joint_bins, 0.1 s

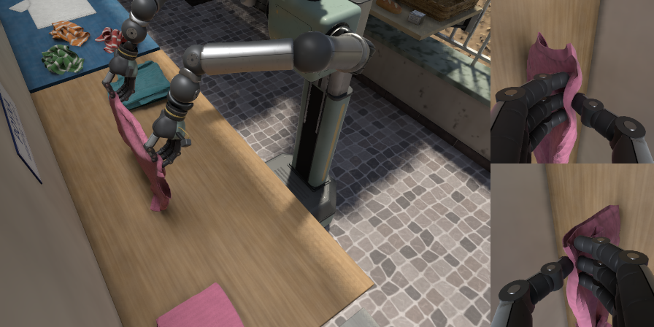R joints 121 23 -121 76 -58 6 -34, 762 -176 1141, 53 1 -85, -85 0 -53, 0, tips 0 -7 143, 23 11 147, 0 11 145, -23 11 147. L joints 122 21 -123 76 -58 7 -33, 761 171 1141, 53 1 -85, 85 0 53, 1, tips 0 7 143, 23 -12 147, 0 -11 145, -23 -11 146. Torso joints 758. Base. Camera 903 858 1898, -35 -53 -77, -83 55 -1

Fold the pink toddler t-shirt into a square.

128 132 129 138 128 122 133 0 128 128 128 128 128 128 128 128 128 128 128 128 128 132 129 138 128 123 132 0 128 128 128 128 128 128 128 128 128 128 128 128 128 128 128 128
